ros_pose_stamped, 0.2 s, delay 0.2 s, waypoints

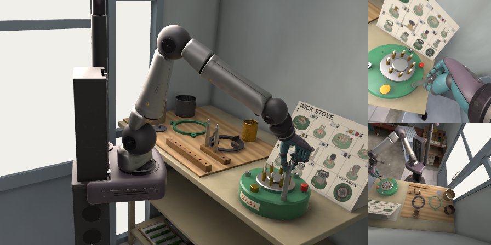R 524 -183 196, 0 0 -100, 97 25 0, 8, tips 14 30 125, 15 61 126, 6 44 74, -10 40 66, -22 39 59. Base. Camera -98 -1204 776, 23 90 -37, 97 -22 6
pose: {position: {x: 0.5235, y: -0.1833, z: 0.1959}, orientation: {x: 0.614, y: 0.790, z: 0.000, w: 0.001}}
gripper: {position: 0.0077}
thumb: {thumb_x: 0.0144, thumb_y: 0.0296, thumb_z: 0.1249}
index: {index_x: 0.0153, index_y: 0.0607, index_z: 0.1263}
middle: {middle_x: 0.0061, middle_y: 0.0439, middle_z: 0.0740}
ring: {ring_x: -0.0101, ring_y: 0.0396, ring_z: 0.0657}
little: {little_x: -0.0215, little_y: 0.0388, little_z: 0.0595}
base: {forward: 0.0000, left: 0.0000, turn_left: 0.000}

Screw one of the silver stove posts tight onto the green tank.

pose: {position: {x: 0.5235, y: -0.1831, z: 0.1960}, orientation: {x: 0.752, y: 0.660, z: -0.001, w: -0.001}}
gripper: {position: 0.0000}
thumb: {thumb_x: 0.0182, thumb_y: 0.0622, thumb_z: 0.1122}
index: {index_x: 0.0205, index_y: 0.0348, index_z: 0.1133}
middle: {middle_x: 0.0061, middle_y: 0.0440, middle_z: 0.0703}
ring: {ring_x: -0.0100, ring_y: 0.0399, ring_z: 0.0619}
little: {little_x: -0.0206, little_y: 0.0402, little_z: 0.0555}
base: {forward: 0.0001, left: -0.0002, turn_left: -0.001}
